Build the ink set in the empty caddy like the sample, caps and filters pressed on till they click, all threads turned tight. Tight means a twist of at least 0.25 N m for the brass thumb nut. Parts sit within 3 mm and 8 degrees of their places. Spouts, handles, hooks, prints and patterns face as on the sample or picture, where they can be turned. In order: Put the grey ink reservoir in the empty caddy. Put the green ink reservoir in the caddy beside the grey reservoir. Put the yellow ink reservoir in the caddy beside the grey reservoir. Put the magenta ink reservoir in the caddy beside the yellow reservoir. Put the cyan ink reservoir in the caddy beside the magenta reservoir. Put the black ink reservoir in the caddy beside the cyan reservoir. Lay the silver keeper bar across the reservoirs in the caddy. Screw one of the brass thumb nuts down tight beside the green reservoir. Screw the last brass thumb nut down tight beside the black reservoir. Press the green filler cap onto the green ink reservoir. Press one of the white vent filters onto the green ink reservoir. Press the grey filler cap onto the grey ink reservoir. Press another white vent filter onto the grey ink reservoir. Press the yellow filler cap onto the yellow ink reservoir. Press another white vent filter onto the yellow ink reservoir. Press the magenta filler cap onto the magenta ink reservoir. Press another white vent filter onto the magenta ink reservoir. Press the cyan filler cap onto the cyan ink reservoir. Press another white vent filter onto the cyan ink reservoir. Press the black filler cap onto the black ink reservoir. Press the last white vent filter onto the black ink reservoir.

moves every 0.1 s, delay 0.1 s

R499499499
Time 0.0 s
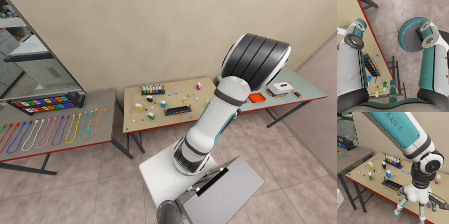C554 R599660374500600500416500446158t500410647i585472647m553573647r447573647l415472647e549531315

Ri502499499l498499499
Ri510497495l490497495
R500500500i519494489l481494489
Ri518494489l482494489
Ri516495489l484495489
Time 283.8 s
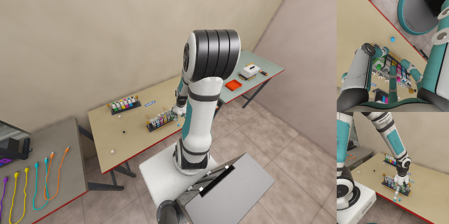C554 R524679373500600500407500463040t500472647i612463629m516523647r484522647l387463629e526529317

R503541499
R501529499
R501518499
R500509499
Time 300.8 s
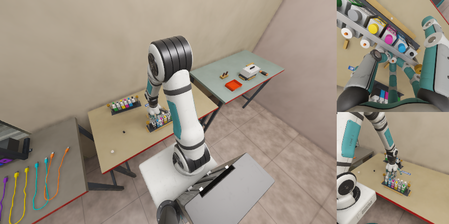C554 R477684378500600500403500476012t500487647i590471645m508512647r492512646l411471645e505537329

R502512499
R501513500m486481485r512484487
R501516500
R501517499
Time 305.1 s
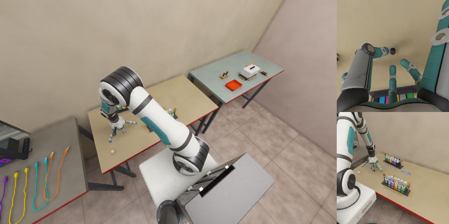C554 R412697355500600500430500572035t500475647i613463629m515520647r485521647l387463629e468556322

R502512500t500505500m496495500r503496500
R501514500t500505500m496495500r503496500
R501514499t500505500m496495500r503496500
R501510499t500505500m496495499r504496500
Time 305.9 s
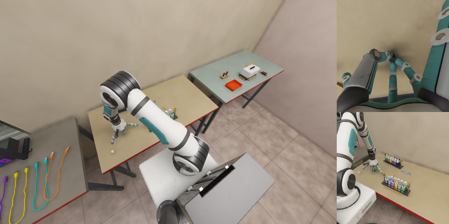C554 R412705355500600500430500572013t500485647i613463629m507511647r491513647l387463629e465561324

Rt500508496i498501502m496494496r504495496l501500501
Rt500515492i494502505m492489493r507491493l504501504
Rl507502506
Ri494502505r506491493l507502506
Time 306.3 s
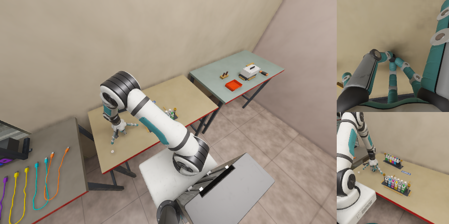C554 R412705355500600500430500572010t500486647i611464631m507510647r492511647l388464630e465561324

R502497500i494502505l506502505
R502494500i494502505l506502505
R502486500500501500500i494502504l506502505
R504478500500504500500i494502504
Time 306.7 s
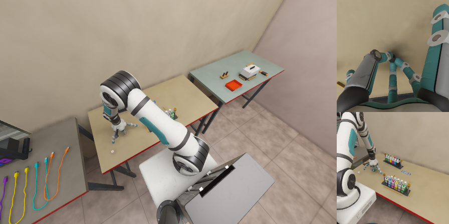C554 R412704355500600500430500572010t500487647i603467637m507510647r492511647l397466637e467559324

R513468501500514500500i493502504
R524461503500525500500i493502504
R532463505500533500500t500513492i493502504m493489493r507490494
R536471506500538500500t500515491i494502503m492488492r508489493
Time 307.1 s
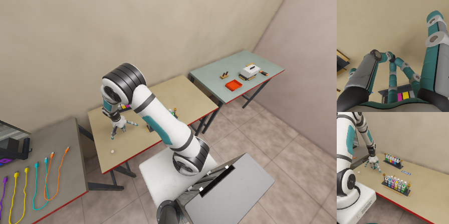C554 R417692356500600500446500584010t500487647i596469642m507510647r492511646l400467640e474551321

R537478506500541500500t500517490i495501502m491487491r509488492
R538482507499541500500t500517489m491486490r510487491
R540485507499541500500
R541486506500542499500
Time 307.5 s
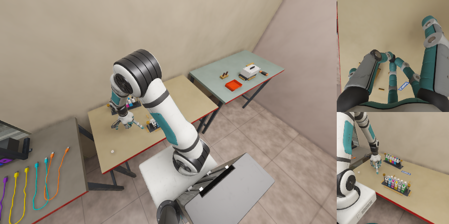C554 R432682359499600500503500600009t500487647i590471645m507510647r492511647l400467640e486541320

R541488506500542499500
R542491507500541500500
R543494507500541500500
R544495507500540499500
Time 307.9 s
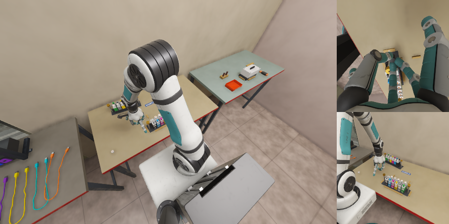C554 R450677362499600500561501579009t500487646i589471645m507510647r493511647l400467640e496535318

R544498507500537499500
R542501507500532499500
R534503505500522500500
R523504503500512500500
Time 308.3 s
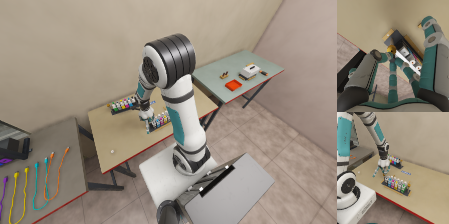C554 R469677366500600500595500531009t500487646i589471645m507510647r493511647l400467640e506532318

R513503501501505499500t500514492m491488491r508489492
R507502501t500511494i499501501m493490493r507491494
hold
R501500500500500500500t500512493
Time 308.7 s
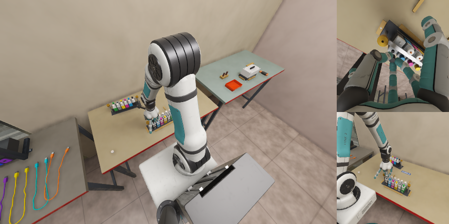C554 R474678366500600500597500524010t500487647i589471645m507510647r493511647l400467640e507532318

hold
hold
hold
R501501499
R501504500
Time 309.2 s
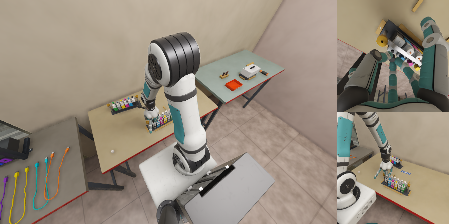C554 R474678367500600500597500524010t500487647i588472646m507510647r493511647l400467640e507532318

R502507500
R502509500
R501509500
R501508500
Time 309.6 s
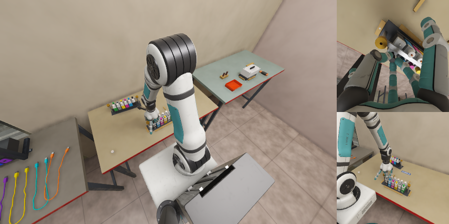C554 R474682367500600500597500524010t500487647i588472646m507510647r493511647l400467640e505533321

R501508499
R501505500
R501502500
hold
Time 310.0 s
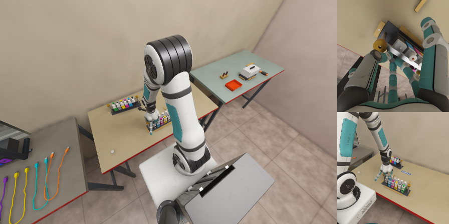C554 R474685367500600500597500524010t500487647i588472646m507510647r492511647l400467640e504535323

Rt500513492i501500499m493489492r507491493
Rt500514492m492488492r508490493
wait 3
R502503499t501517489m490486489r510487490
R502505499t501518489m489485489
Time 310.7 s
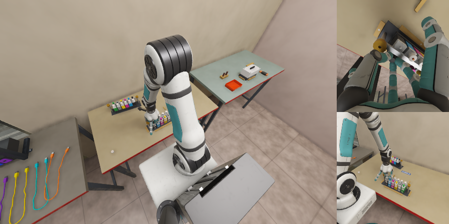C554 R474685367500600500597500524010t500487647i589471645m507510647r493511647l400467640e504535323

R501508499t501519487m489484488r511486489
R501511499t501521486m488483487r511484488
R502513499499500500500t500522485m488482486r511482487
R502515499
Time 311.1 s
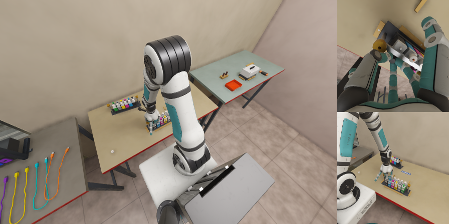C554 R474686367500600501597500524009t500488646i589471645m506510646r494511646l400467640e502535325

R501516500
R501517500
hold
hold
